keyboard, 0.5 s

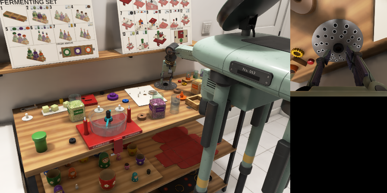R 162 592 1476, -7 95 29, -100 -7 -1, 46. Base. Camera 632, 1 44 90, 100 -3 0

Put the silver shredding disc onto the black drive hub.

> f11 w3 x10
